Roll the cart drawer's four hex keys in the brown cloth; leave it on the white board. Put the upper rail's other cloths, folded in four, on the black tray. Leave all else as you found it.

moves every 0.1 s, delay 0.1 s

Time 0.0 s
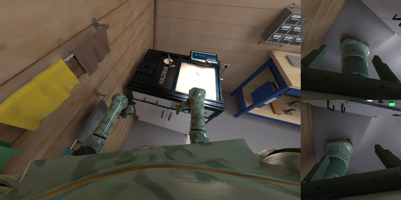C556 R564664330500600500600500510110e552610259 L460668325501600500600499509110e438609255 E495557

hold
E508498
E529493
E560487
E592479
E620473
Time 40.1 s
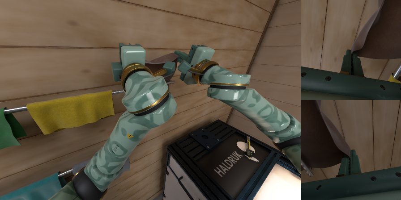C525 R526499357462470587512405472002e607557302 L479499336462470587488595527001e461578285 E489526

R498474496494502498500 L496474499495502497500e503469510
R498475496495502497500 L496474499495503498500e500467510
R498475497495503497500 L496474499495503498500e498466509
R498476496495502498500 L496476499495502498500e499468507
R499485497497501499500 L497485499e499480504
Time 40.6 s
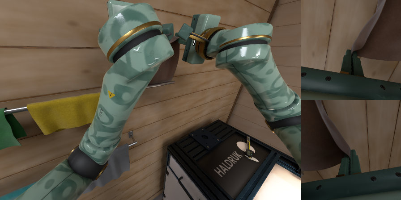C525 R525487355464480591507402481002e600544307 L478487336464479591492598519001e462561290 E489526

R500495498 L499495499499501499500e500493501
Le500499500
L501500500500500500500
hold
hold
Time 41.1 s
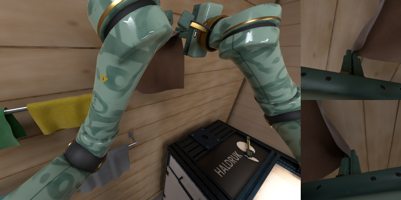C525 R524483354465483592506402484002e599540308 L477483336465483592494598516001e461556291 E489526

hold
hold
hold
B500500499
B500499495
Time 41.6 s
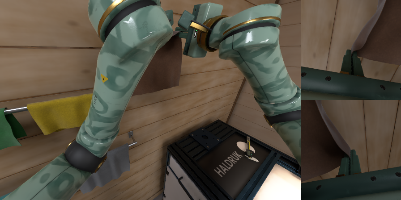C525 R524483354465483592506402484002e599540308 L477483336465483592494598516001e461556291 E489526

B500497488
B499496480
B498495472
B498493464
B498491457
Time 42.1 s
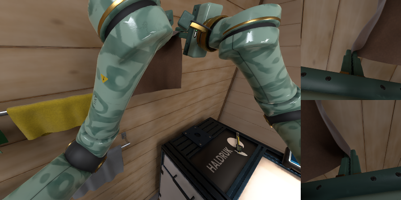C525 R524483354465483592506402484002e599540308 L477483336465483592494598516001e462556291 E489526

B498490450
B497489443
R501499499 B497488438
B497487433
B496487428
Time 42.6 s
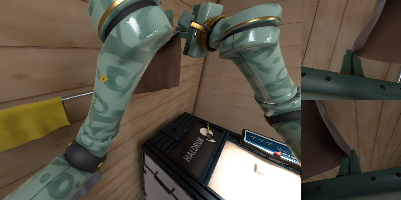C525 R524483354465483592506402484002e599540308 L477483336465483592494598516001e462556291 E489526

B495486425
B495485422
B496484420
B496484419
B495485419
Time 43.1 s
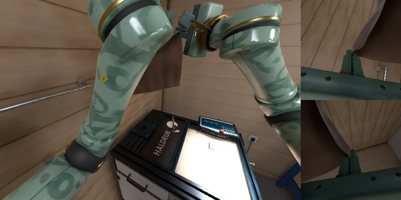C525 R525483354465483592506402484002e595540311 L477483336465483592494598516001e458556290 E489526

B495485419
B496485421
B496485423
B496485426
B496486430
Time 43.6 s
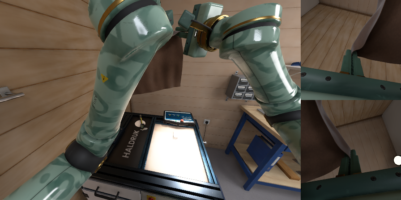C525 R525483354465483592506402484002e595540311 L477483336465483592494598516001e459556290 E489526

B496487434
B497489439
B497490446
B498490452
B498492459
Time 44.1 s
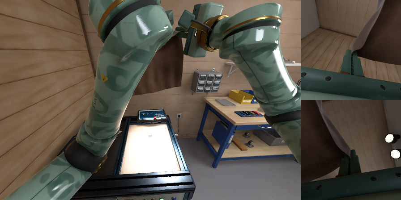C525 R525483354465483592506402484002e596540310 L477483336465483592494598516001e460556291 E489526

B498494466
B499495474
B499496482
B500498490
hold
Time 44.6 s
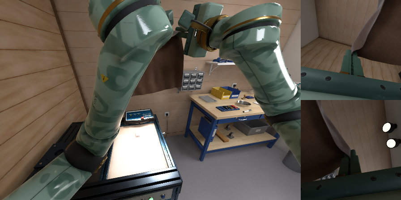C525 R525483354465483592506402484002e598540309 L477483336465483592494598516001e461556291 E489526

hold
hold
hold
hold
hold
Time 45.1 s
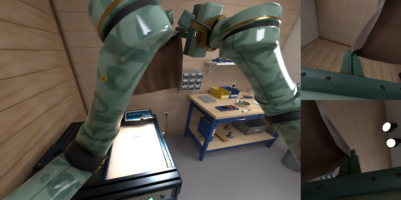C525 R525483354465483592506402484002e599540308 L477483336465483592494598516001e462556292 E489526

hold
hold
hold
hold
hold
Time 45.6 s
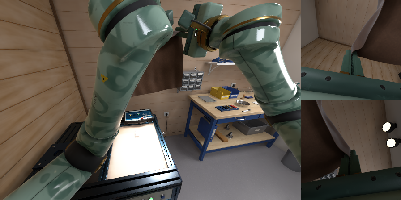C525 R525483354465483592506402484002e599540308 L477483336465483592494598516001e462556291 E489526

hold
hold
hold
hold
hold
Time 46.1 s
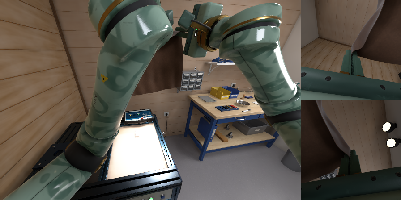C525 R525483354465483592506402484002e599540308 L477483336465483592494598516001e462556291 E489526

hold
hold
hold
hold
hold
hold
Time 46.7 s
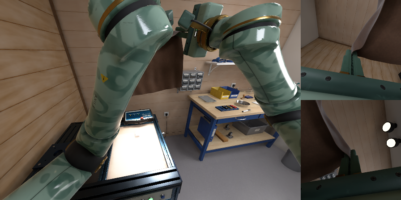C525 R525483354465483592506402484002e599540308 L477483336465483592494598516001e462556291 E489526

hold
R494516502496502499500 L493516505497502499500e487508502
R488533505493504498500 L486533511493503497500e474516503
R484540507492504497500 L481540514491504497500e471519502
R484539507491504497500 L481540513491504497500e476521499
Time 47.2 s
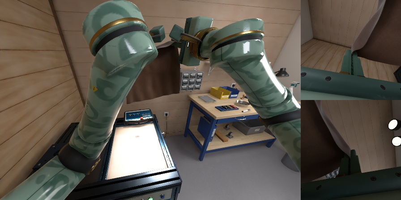C525 R521492356468489594504401490002e597542310 L473493340468489594496599510001e455560292 E489526

R485539505490504497500 L483539512491504497500e484526495
R487539504491504497500 L485538511491504497500e489527493
R487539505491504497500 L485539511491504497500e488526492
R487539506491504497500 L484539512491504497500
R488539507490504497500 L485539512490503497500
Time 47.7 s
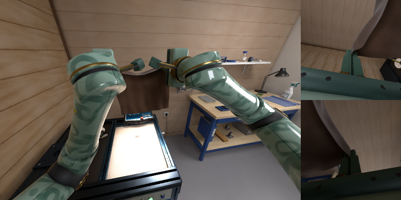C525 R513514359475507596499400507002e589547313 L464514347475507597502600493001e445574290 E489526

R489539506489503497500 L488539510489502498500
R491539506489502498500 L490539508489501498500
R491539506489501498500 L490539508489501498500
R490539506489501497500 L489539509489502497500
R490539507489502497500 L489539509489502497500e491514491
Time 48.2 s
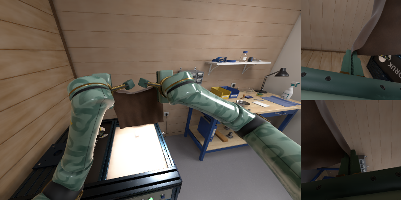C525 R508536363479527594494404527002e583554315 L458536352480527594505596474001e441586284 E489526

R490538506490502498500 L489539509489502498500
R491538506490502498500 L490538509489501498500
R494536510489501498500 L493536512489501498500
R497534514488500498500 L496534515489500498500
R498533516489500498500 L497533516489500498500
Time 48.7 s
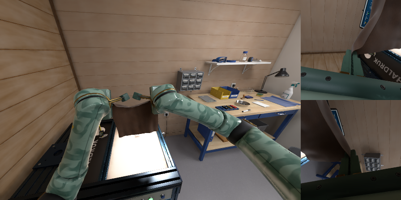C525 R503556367484545588492411544002e578561315 L453556358484545588508589456001e437592279 E489526

R497533516489500498500 L497533515489500498500
R497532516489499498500 L496533515489500497500
R497530514490499498500 L496530514490500498500
R499519508494500499500 L499518508494500499500
L500505502
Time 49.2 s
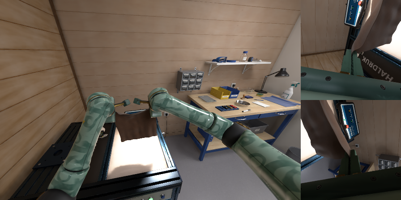C525 R502575376486564576488423563002e575565315 L451575367485563576512577438001e437592279 E489526

hold
hold
hold
hold
hold
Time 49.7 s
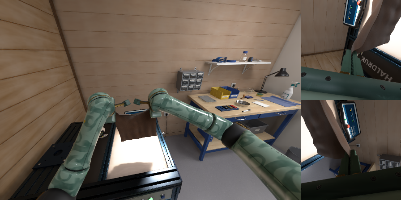C525 R502575377486564575488423563002e575565315 L451575367486564576512577437001e437592279 E489526

E502506
E512527
E525556
L500500499499500500500 E536581
E539588
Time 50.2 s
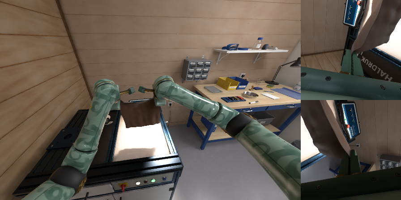C533 R511572377491564576492423564002e580562311 L460572371490564576508577437001e440589285 E492534

E533573
hold
hold
hold
hold
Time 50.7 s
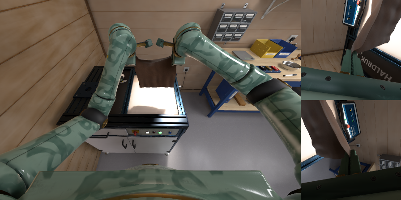C551 R532566378501564577501423564002e591556303 L480566379501564577499577436001e449582296 E500551

hold
hold
hold
hold
hold
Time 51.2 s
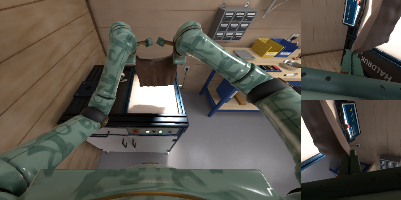C551 R532566378502564577501423564002e591556303 L480566379501564577499577436001e449582296 E500551

hold
hold
hold
hold
hold
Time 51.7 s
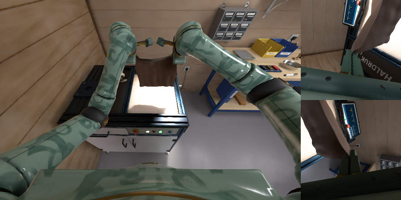C551 R532566378502564577501423564002e591556303 L480566379501564577499577436001e449582296 E500551

hold
hold
hold
hold
hold
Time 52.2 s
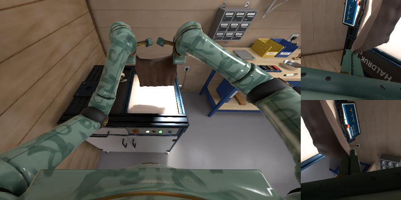C551 R532566378502564577501423564002e591556303 L480566379501564577499577436001e449582296 E500551

hold
hold
hold
hold
R503508510 L503507510
R506516520 L506515520
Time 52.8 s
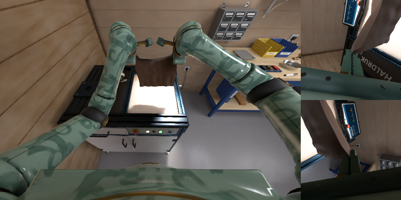C551 R532566378502564577501423564002e591556303 L480566379501564577499577436001e449582296 E500551

R507519524 L507519524
R507518524 L507519524
R508518523 L507518522
R508518522 L507517522
R507518522 L506518522
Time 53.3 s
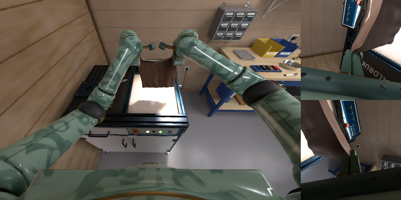C551 R536576390502565576501424565002e589558303 L484576391501565576499576435001e447578299 E500551

R507518523 L507518523
R507518524 L507518523
R507518523 L507518522
R508518523 L507518522
R507518521 L507518521
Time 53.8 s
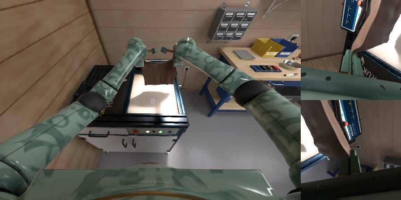C551 R540586403502565576501424565002e583560304 L488586404501565576499576435001e450571303 E500551

R505518511 L504518511500501500500
R502518501500500500500 L501518501
R500518496499500500500 L500519496499500500500
R499519495 L500518495
R500518491498500500500e504505497 L500517491498500500500
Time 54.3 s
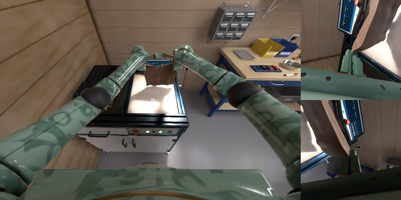C551 R542597408502565576501424565002e579562305 L489597410501565576499576435001e454567304 E500551

R500516486497500500500 L500516485497500499500
R500514482497500500500 L500514482497500500500
R500514481497500500500 L499514482497500500500
R500514482497500500500 L499515483497500500500
R500515484497500500500 L500515483497500500500
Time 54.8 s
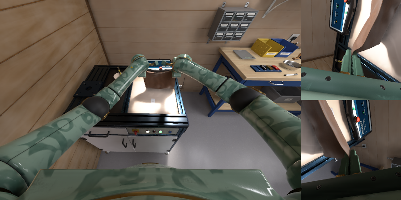C551 R542606401502568573501427568002e583566302 L489606402501568573499573432001e451576300 E500551

R499515483497500500500 L500515483497500500500
R500515482497500500500 L500515483497500500500
R500515482497500500500 L500514483497500500500
R499514483497500500500 L500514483
R500515483497500500500 L499515483497500500500
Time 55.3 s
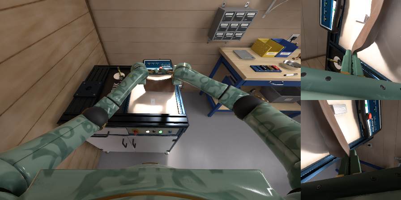C551 R541614391502572570501430572002e588571298 L489614393501572569499569428001e449584295 E500551

R500515483497500500500 L499515483497500500500
R499516482497500500500 L500516482497500500500
R499517482497500500500 L500517481497500500500
R500518482496500500500 L500517481496500501500
R500517482496500500500 L500518482496500501500
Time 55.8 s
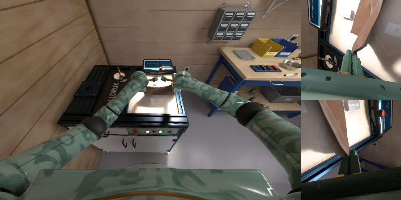C551 R541623382502575566501434575002e591576294 L489623383502575566499566425001e446592288 E500551

R500518481497500500500 L500518482497500500500
R500517481497500500500 L499518482497500500500
R500517481496500500500 L499517482497500500500
R499518482496500501500 L500517482496500500500
R499518482497500500500 L500518481496500500500e495508490
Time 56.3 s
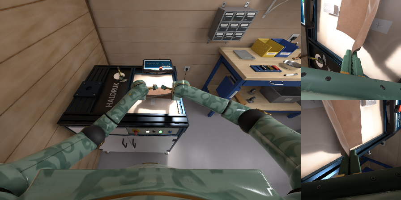C551 R541633372502579561501439579002e593580290 L489633373501579561499561421001e445598282 E500551

R499517482497500500500 L500518482497500500500
R500515484497500500500 L500515484497500500500
R500513486498500500500 L500512485
R500512486498500500500e504502496 L500512486498500500500
R500511486498500500500 L500512486498500500500
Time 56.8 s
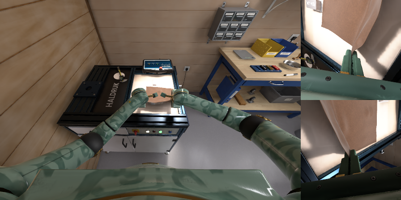C551 R541642363501582557502443582002e595584285 L489642364501582557498557418001e443602276 E500551

R500511486498500500500 L499511486498500500500
R499512486498500500500 L499512486498500500500
R500512486498500500500 L500512487498500500500
R500511487498500500500 L500511487
R500507492 L500506492499500500500
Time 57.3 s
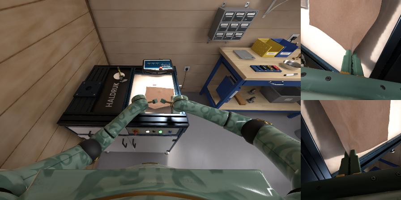C551 R541649355501584554502446584002e596586283 L489649357501584554499554416001e442605271 E500551

hold
hold
hold
hold
R500502497498500500500 L500502497498500500500
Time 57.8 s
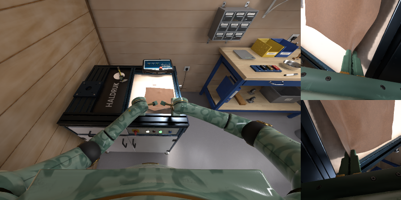C551 R541651353501585553502447585002e596587282 L489650355501585553499553415001e441606270 E500551

R500504496496500500510 L500505496497500500510
R500503496497500500507 L499504496497500500507
R500500497499500500509 L499500497499500500504
R500498497 L500498497
R500498497500500500507 L500498497500500500508
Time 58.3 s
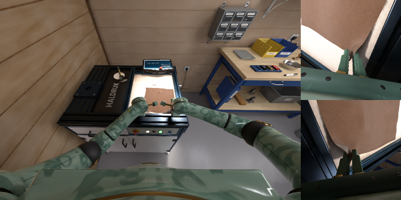C551 R541652352501587550502450587017e596587282 L488652353501587550499550413016e441606269 E500551

R500498498 L500498498
R500497497500500500503 L500497498500500500503
R500491495499500500500 L500491495499500500500
R500486493498500500503 L500485492498500500503
R499483492498500500500 L500483492498500500500
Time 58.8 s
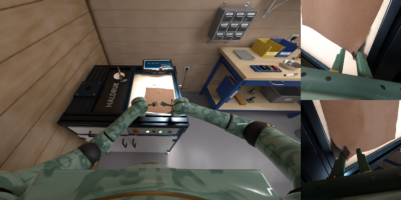C551 R541650350501587549502451587027e598586281 L488650352501587550499550413027e441606268 E500551

R499482492498500500500 L499483493498500500500
R499481495498500500500 L498481495498500500500
R498479498497500500503 L496478497497500501500
R497478499497500500500 L495477499497500501500
R497477499498500500500 L495477500498500500504
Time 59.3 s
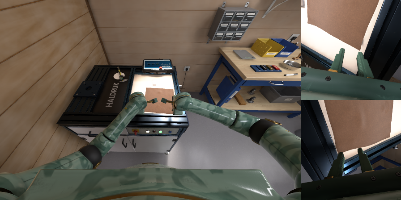C551 R540639347501589546502454589033e600583282 L487639348501589546498546411030e443607267 E500551

R497477498498500500500 L495478499498500500500
R498479499498500500500 L495479498498500500500
R499487499498500500500 L497487499
hold
hold
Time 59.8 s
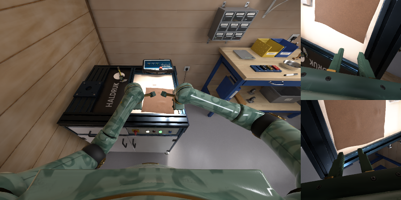C551 R539628347501591542502458591033e601579285 L485629348502590543498543410034e447606268 E500551

hold
L485500491503500500500
L470501483506500500500
L465502480507500500500e460510472
L465503480508499500500
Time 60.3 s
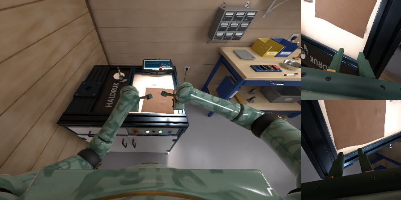C551 R539628346501591542502458591033e600579285 L478629344501588547498547412034e440609263 E500551

L465503480508500500500
L465502480507500500500
L466502480507500500500
L465502480508500500500
L465502480508500500500
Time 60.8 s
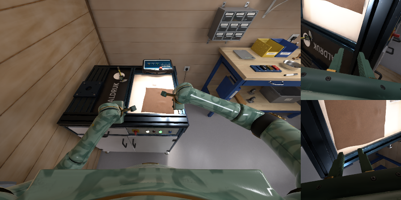C551 R539629346501591542502458591033e600579285 L459630333501581559499559419034e417610246 E500551

L466503480507500500500
L469509481507500500500
L472517481508500500500
L473520480508500500500
L473520479507500500500
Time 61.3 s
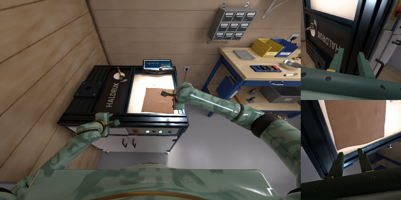C551 R539629347501591542502458591033e601579286 L441635323501571570499570429034e396600227 E500551

L473520480507500500500
L474520480507500500500
L474519480508500500500
L473519480508500500500
L473520480507500500500
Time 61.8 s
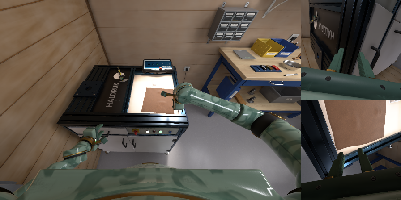C551 R539629347501591542502458591033e601579286 L426646312501560580499580440034e388590210 E500551

L475520481507500500500
L480523486507500501500
L485526491506500501500
L489527494505500500500
L489528495505500500500
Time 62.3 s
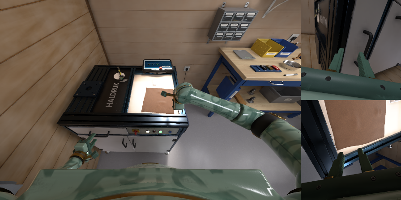C551 R539629347501591542502458591033e601579286 L414659304502550587499587450034e402593195 E500551

L489528494505500500500
L491526493504500500500
L495515496503500500500
hold
L500500500
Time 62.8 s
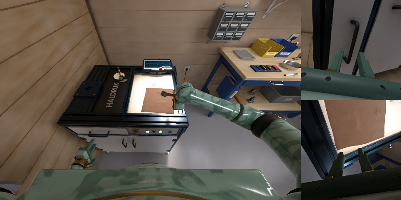C551 R539629347501591542502458591033e600579286 L408672301502542591499591458034e428605197 E500551

hold
hold
hold
E508503
E532509
E565517
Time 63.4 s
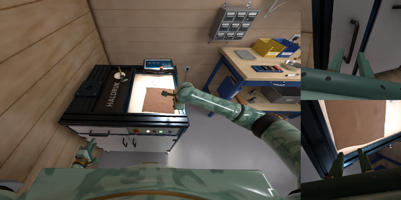C551 R541628346502591542503458591033e602579284 L410672303504542591498591458034e428604199 E501552

E593523
E606526
E599524
E573518
hold
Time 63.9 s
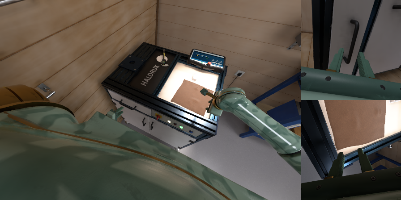C558 R590626316521591536545458579033e614577233 L454670339546542578479591464034e421602239 E529559

hold
hold
hold
hold
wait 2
L505505507
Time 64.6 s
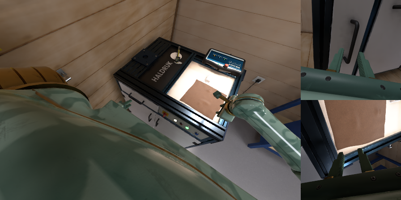C559 R597626307524591534553458574033e613577222 L464670343553542574475591466034e422602247 E534560

L510510515
L513512518
L512512518
L512512517
L511511515
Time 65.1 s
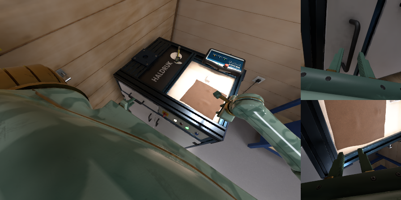C560 R597626307524591534553458574033e613577222 L469675351553542574476591466034e427606255 E534560

L507507509
hold
hold
hold
hold
